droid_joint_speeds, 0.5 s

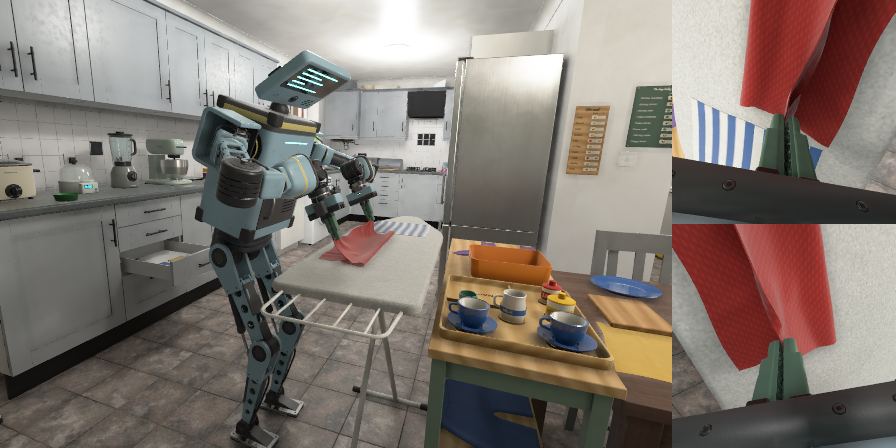R joints 83 52 -84 141 46 -92 -2, 374 -189 948, 42 0 -91, 91 -2 42, 2. L joints 82 46 -82 138 45 -95 -3, 383 163 947, 43 -1 -90, -90 2 -43, 3. Torso joints 476. Base. Camera 751 -1174 1207, -35 91 -20, 93 37 3

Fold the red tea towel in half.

[-0.17, 0.01, -0.24, 0.08, -0.38, 0.04, 0.15, 0.77, -0.16, 0.01, -0.23, 0.09, -0.35, 0.04, 0.15, 0.78, -0.002, 0.000, 0.000, 0.000]
